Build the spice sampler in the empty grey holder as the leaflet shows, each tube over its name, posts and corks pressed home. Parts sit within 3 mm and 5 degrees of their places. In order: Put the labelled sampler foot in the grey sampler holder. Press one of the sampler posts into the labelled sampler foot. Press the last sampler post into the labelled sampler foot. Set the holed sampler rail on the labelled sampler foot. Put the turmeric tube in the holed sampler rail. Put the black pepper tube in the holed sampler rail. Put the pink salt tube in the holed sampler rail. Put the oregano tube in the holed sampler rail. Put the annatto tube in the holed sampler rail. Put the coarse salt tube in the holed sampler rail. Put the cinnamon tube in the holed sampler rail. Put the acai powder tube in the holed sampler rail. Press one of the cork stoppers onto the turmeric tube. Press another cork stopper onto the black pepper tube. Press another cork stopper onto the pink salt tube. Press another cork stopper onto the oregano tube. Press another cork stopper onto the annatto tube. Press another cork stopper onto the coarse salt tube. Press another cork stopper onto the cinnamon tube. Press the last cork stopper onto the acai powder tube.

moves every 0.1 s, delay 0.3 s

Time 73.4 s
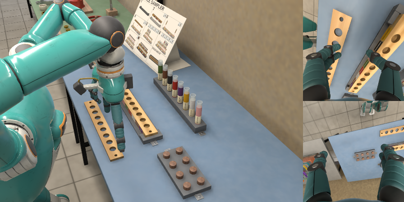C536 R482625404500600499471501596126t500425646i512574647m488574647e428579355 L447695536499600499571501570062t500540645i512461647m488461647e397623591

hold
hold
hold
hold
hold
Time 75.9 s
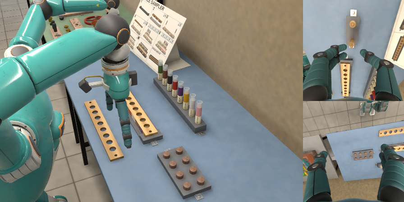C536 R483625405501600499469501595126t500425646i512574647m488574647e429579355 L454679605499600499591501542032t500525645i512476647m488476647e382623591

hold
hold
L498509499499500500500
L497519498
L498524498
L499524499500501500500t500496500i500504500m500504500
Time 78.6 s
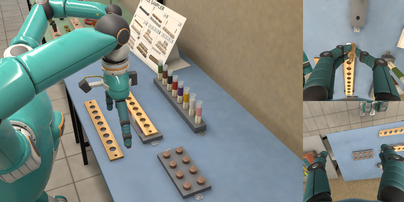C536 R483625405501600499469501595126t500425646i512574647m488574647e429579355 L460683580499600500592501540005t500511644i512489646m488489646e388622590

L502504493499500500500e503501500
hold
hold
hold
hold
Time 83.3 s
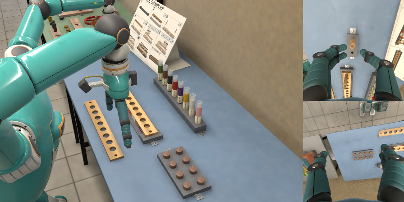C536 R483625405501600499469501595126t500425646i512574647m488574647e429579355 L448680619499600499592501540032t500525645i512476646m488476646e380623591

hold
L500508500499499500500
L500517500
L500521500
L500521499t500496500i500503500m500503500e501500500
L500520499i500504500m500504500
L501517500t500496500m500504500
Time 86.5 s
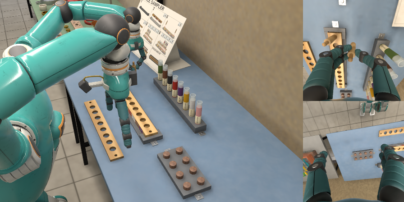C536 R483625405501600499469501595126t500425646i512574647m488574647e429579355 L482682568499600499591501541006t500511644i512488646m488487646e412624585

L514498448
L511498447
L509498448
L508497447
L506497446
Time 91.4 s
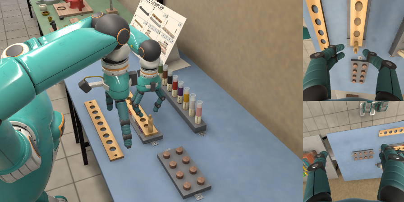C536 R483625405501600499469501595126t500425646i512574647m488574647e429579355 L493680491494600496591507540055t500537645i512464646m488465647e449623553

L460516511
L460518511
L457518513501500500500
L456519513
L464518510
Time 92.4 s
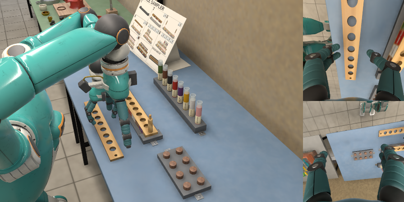C536 R483625405501600499469501595126t500425646i512574647m488574647e429579355 L450699502496600498591504540065t500542645i512459646m488459646e432627574

Le500496499
hold
hold
hold
L500509500501500500500
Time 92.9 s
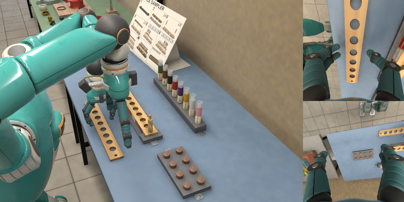C536 R483625405501600499469501595126t500425646i512574647m488574647e429579355 L450700503496600498591504540065t500542645i512459646m488459646e432627574

L500518500t500496500i500504500m500504500
L500520500501499500500t500495500i500505500m500505500
L500516500t500495500i500505500m500505500
L500509499500500500500t500495500i500505500m500505500
Lt500495500i500505500m500505500
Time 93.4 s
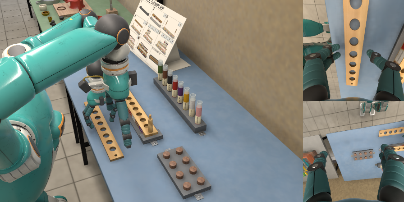C536 R483625405501600499469501595126t500425646i512574647m488574647e429579355 L450703503496600499592504540064t500541645i512460646m488460646e433629573

Li500505500m500505500
Lt500495500i500505500m500505500
Li500505500m500505500
Lt500495500i500505500m500505500
Li500505500m500505500
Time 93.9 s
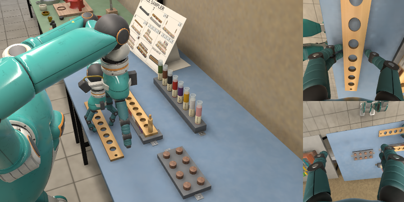C536 R483625405501600499469501595126t500425646i512574647m488574647e429579355 L450707503497600500591503541051t500536645i512467647m488467646e434632573

Lt500498500i500501500m500501500
Lt500493499i500504499m500504499
Lt500488498i500507498m500507498
Lt500486497i500508498m500508498
Lt500486497i500508498m500508498
L499500500
L500490502t500487498i500508498m500508498
L505477505
L513467511i500509498m500509498
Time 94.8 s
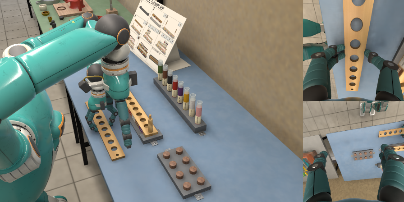C536 R483625405501600499469501595126t500425646i512574647m488574647e429579355 L450707503497600500591503541045t500534645i512472646m488472646e434632573

L521463518
L527465523
L531468526e487485505
L533470527e490487504
L532471527e493491502
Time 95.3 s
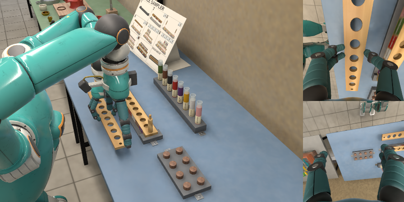C536 R483625405501600499469501595126t500425646i512574647m488574647e429579355 L455695507496600499591504541045t500534645i512472646m488472646e429625576

L532473527e497494500
L531478526e500495498
L525488521
L517497515
L509502508
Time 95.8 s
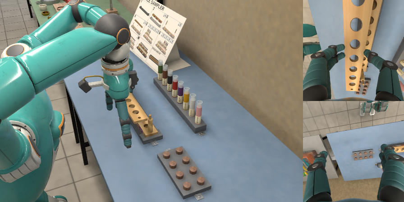C536 R483625405501600499469501595126t500425646i512574647m488574647e429579355 L473677524496600498591505541045t500534645i512472646m488472646e424619577

L504504502
L501503500
hold
hold
hold
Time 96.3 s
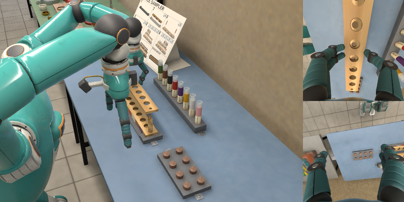C536 R483625405501600499469501595126t500425646i512574647m488574647e429580355 L480676529496600499591505541045t500534645i512472646m488472646e425620577

hold
L498504499500500499500
L497507498501500498500
L498508498
L499507499
L500507499
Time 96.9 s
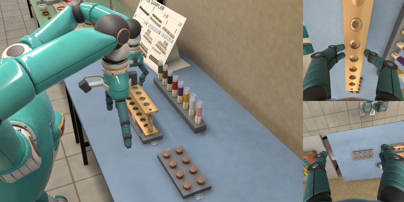C536 R483625405501600499469501595126t500425646i512574647m488574647e429580355 L479678529497600499591503541045t500534645i512472646m488472646e424620577

L500507500
L500507500
L500508500
L500508500
L500507500
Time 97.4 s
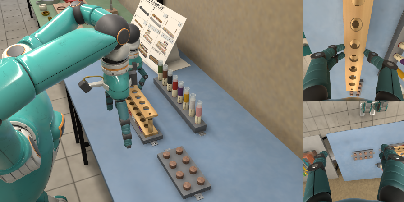C536 R483625405501600499469501595126t500425646i512574647m488574647e429580355 L479682529497600500591502541045t500534645i512472646m488472646e425622578

L500505500
hold
hold
L500500500t500490498i500507499m500507499
Lt500497500i500502500m500502500
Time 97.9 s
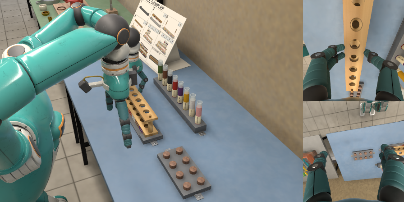C536 R483625405501600499469501595126t500425646i512574647m488574647e429580355 L479685529497600500591502541045t500534645i512471646m488472646e425623578

Lt500501500i500499500m500499500
L500498500t500502500i500498500m500498500
L500489500t500503500i500497500m500497500
L500480500t500504500i500496500m500496500
L500477500t500505500i500492500m500492500
L500480501t500503500
L500489500
L500496500i500497500m500497500
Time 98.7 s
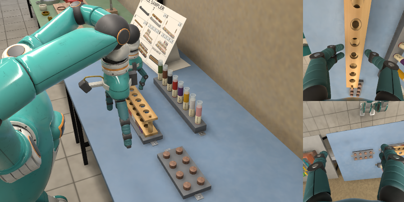C536 R483625405501600499469501595126t500425646i512574647m488574647e429580355 L479679529498600500591502541053t500538645i512468647m488468647e424620577

hold
hold
hold
B502496496
B504490490
B507482483
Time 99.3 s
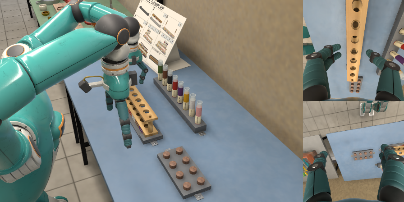C536 R483625405501600499469501595126t500425646i512574647m488574647e429580355 L479675529498600500591502541062t500540645i512461647m488461647e424619577

B509475477
B510471473
B511468471
B512467470
B512468470
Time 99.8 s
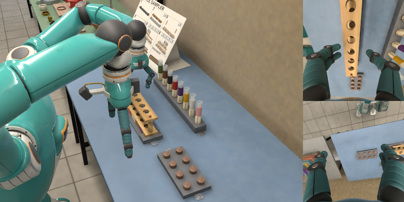C536 R486625392501600499474501597126t500425646i512574647m488574647e429580343 L489675516498600500593502535062t500540645i512461647m488461647e440619565

B511471472
B509475477
B507481482
B504488489
B501496495
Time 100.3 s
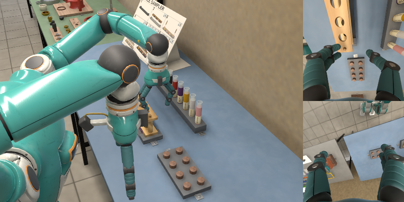C536 R490625366500600500485501599126t500425646i512574647m488574647e428580324 L507675488497600500597503525062t500540645i512461647m488461647e462619544

hold
hold
hold
hold
hold
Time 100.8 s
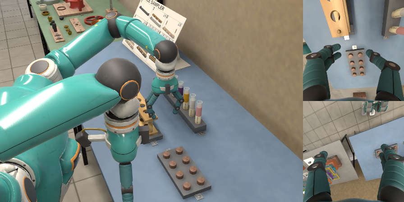C536 R490625360501600499488501599126t500425646i512574647m488574647e427580321 L510675482498600500597502522062t500540645i512461647m488461647e466619540

hold
hold
L506499510500499500500t500492500i500508500m500508500
L512497520500498500500t500488500i500512500m500512500
L517496529500496500500t500488500i500512500m500512500
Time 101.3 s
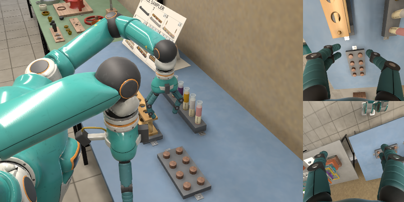C536 R490625360500600499488501599126t500425646i512574647m488574647e427580321 L510675482498600500597502522062t500540645i512461647m488461647e466619540

L520495534500495500500t500498500i500502500m500501500
L522495537500495499500t500494499i500505499m500505499
L522496537500496499500t500498500i500501500m500501500
L522495538500496500500t500493499i500505499m500506499
L522495538501496500500t500498500i500502500m500502500
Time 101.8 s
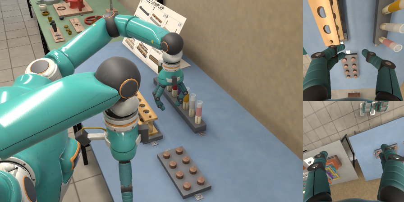C536 R490625360500600499488501599126t500425646i512574647m488574647e427580321 L518673495497600499596503528042t500530646i512471647m488471647e462620544

L523496538501496499500t500497500i500503500m500502500
L523497538501496499500t500493498i500506499m500505499
L518500531500496499500t500498500i500501500m500501500
L512502522500496500500t500502501
L507503512m500498501
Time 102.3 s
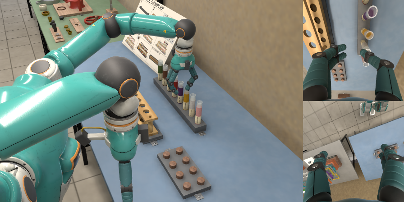C536 R490625360501600499488501599126t500425646i512574647m488574647e427580321 L530670517498600499594502535032t500524645i512475646m488475646e463622544

L504503505501498499500i500498501
hold
Lt500501500
hold
L500500500
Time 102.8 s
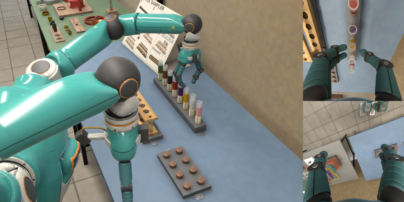C536 R490625360500600499488501599126t500425646i512574647m488574647e427580321 L534671525499600499591501540032t500525646i512476646m488476647e464623543

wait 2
L500507499
L500514498
L500518499e499503502
L500518500t500495500i500505500m500504500
L500516500i500506500m500505500
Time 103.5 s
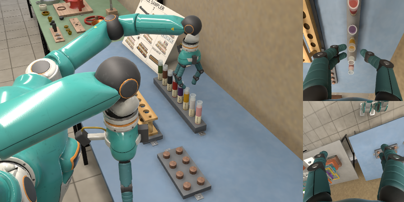C536 R490625360500600499488501599126t500425646i512574647m488574647e427580321 L534674525499600500591501540033t500526646i512475647m488475647e464624544

L499514500t500495500m500505500
L499508500t500495500i500506500m500505500
Lt500495500i500506500m500505500
Lt500495500i500506500m500505500
Lt500495500i500506500m500505500
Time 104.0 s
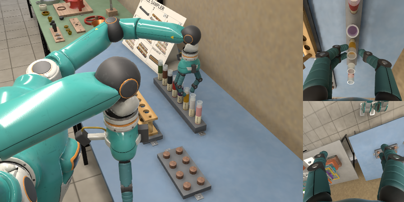C536 R490625360500600499488501599126t500425646i512574647m488574647e427580321 L534682525499600500591501540022t500520646i512481647m488481647e463626545

Lt500499500i500501500m500505500
Lt500495498i500504498m500503499
Lt500490496i500507497m500506497
L500499500t500487494i500509496m500508496
L500488500t500490496i500507497m500506497
L499476500i500508497m500508497
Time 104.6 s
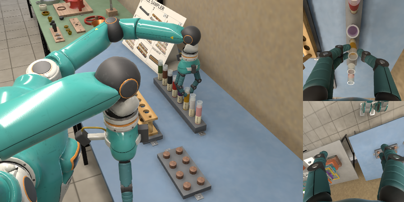C536 R490625360500600499488501599126t500425646i512574647m488574647e427580321 L534682525499600500591501540014t500517646i512486647m488485647e463626545

L494469501
L485467501t500490496
L472469502
L460474504m500509497
L452479505t500489496i500509497
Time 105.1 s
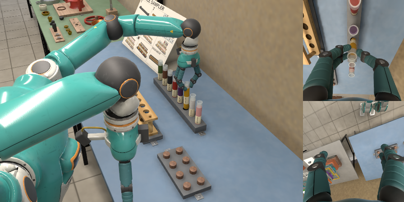C536 R490625360500600499488501599126t500425646i512574647m488574647e427580321 L532672525499600500591501541012t500515645i512487646m488485646e461622545

L450484505t500488495m500510496
L451486508i500510496m500511496
L452486512
L453486518
L455486523
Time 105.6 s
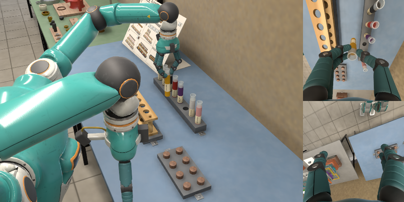C536 R490625360500600499488501599126t500425646i512574647m488574647e427580321 L509660527500600500591500540012t500515645i512487646m488485646e440617556

L459486529
L463487534
L467488538
L469489539
L470495540
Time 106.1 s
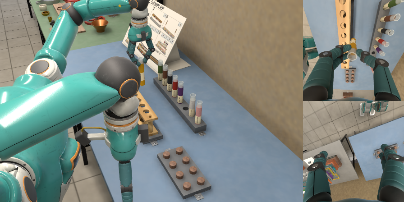C536 R490625360500600499488501599126t500425646i512574647m488574647e427580321 L484652538500600499591501540012t500515645i512487646m488485646e416617561

L473502537e470506500
L480510527
L489515515
L496514507
L499507502
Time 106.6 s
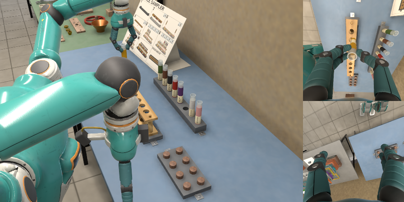C536 R490625360501600499488501599126t500425646i512574647m488574647e427579321 L468650558499600498592501540012t500515645i512487646m488485646e398620561

L500503500
hold
hold
hold
hold
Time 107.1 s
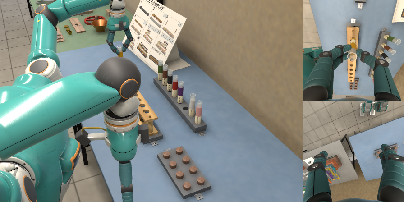C536 R490625360500600499488501599126t500425646i512574647m488574647e427580321 L466655561499600499592502540012t500515645i512487646m488485646e396620561

L500506499500499501500
L499512499499499502500
L499516499499500501500
L500520500
L500528500
L500534500
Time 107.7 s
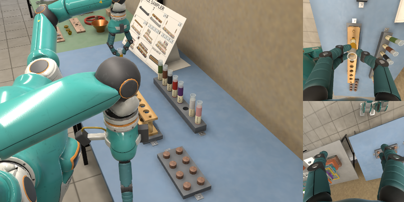C536 R490625360500600499488501599126t500425646i512574647m488574647e427579321 L466659560497600498591503541012t500515645i512487646m488485646e395620561

L500532500
L500526500
L500520500
L500515500e499504501
L500508500
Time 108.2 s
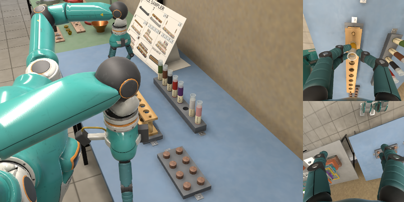C536 R490625360500600499488501599126t500425646i512574647m488574647e427579321 L466675560497600498591503541012t500515645i512487646m488485646e393620560

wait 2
Lt500494498i500505499m500506499
L500500500t500499500i500500501m500501500
Lt500502500i500498500m500498500
L500498500t500503500i500497500m500497500
L500489500t500504499i500496499m500496499
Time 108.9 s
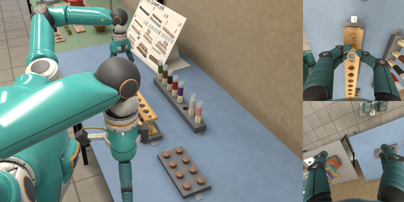C536 R490625360500600499488501599126t500425646i512574647m488574647e427579321 L466679560498600498591503541013t500515645i512486647m488484647e393621560

L501478500t500508500i500491500m500492500
L505476500
L513479499m500495500
L528487498i500497500
L543493497t500501500
